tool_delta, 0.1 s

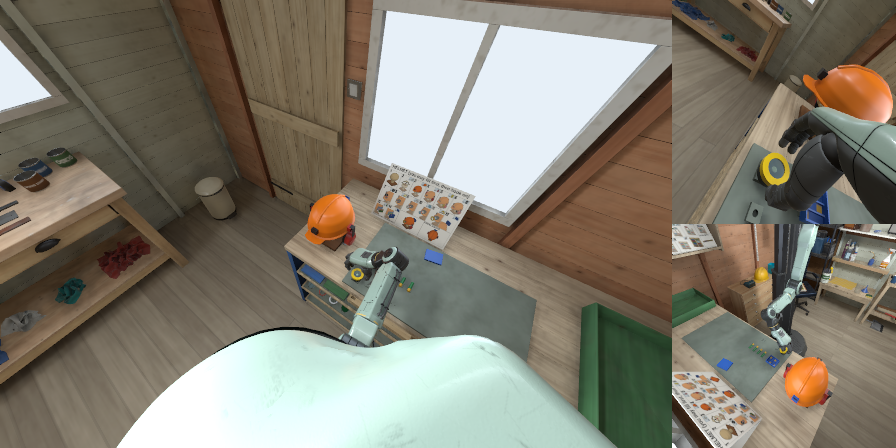R 96 901 445, 0 100 1, -75 -1 67, 65, tips 19 14 148, 30 98 150, 8 98 150, -13 49 79. Base. Head -36 52. Camera 980, 0 78 62, 100 0 0

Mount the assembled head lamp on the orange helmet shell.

R501499505501501494500t499500500i500500500m500500500r500500499 B500500500 E501500
